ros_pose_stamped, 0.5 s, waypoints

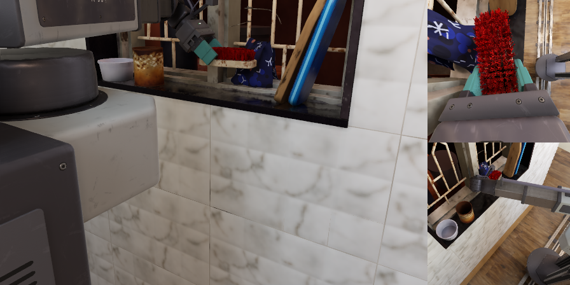R 655 167 1313, 14 -71 -69, -98 -19 0, 55. Base. Camera -168 -391 1425, 78 53 -33, 56 -83 1
pose: {position: {x: 0.6554, y: 0.1670, z: 1.3134}, orientation: {x: 0.710, y: -0.583, z: 0.305, w: 0.251}}
gripper: {position: 0.0555}
base: {forward: 0.0000, left: 0.0000, turn_left: 0.000}

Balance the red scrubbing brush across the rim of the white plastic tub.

pose: {position: {x: 0.5189, y: 0.2848, z: 1.3268}, orientation: {x: 0.760, y: -0.480, z: 0.370, w: 0.234}}
gripper: {position: 0.0455}
base: {forward: 0.0000, left: -0.0001, turn_left: 0.000}
